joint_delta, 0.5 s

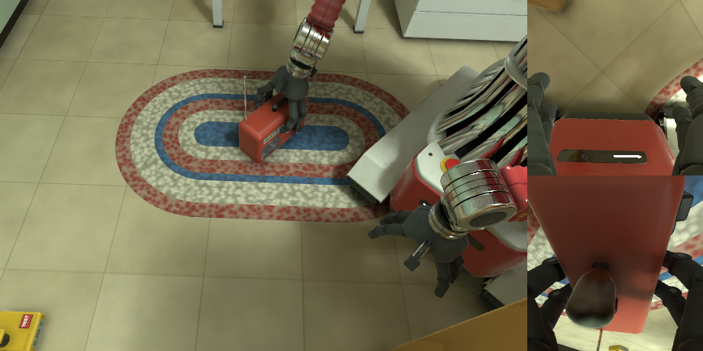R joints -11 46 -10 94 14 -29 -60, 283 -486 101, 31 -11 -95, -2 99 -12, 76, tips 19 -47 146, 18 45 147, -18 45 147, -18 -47 146. L joints 26 -6 -40 99 -9 -98 128, 398 -17 206, 0 0 -100, 0 -100 0, 126, tips 18 74 147, 18 -74 147, -18 -74 147, -18 74 147. Torso joints 17. Camera 767 -46 865, -37 -36 -85, -73 69 2

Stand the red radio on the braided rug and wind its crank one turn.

R449531535565512476523509t500494500i500506500m500506500r500494500 L500500500501500500500500
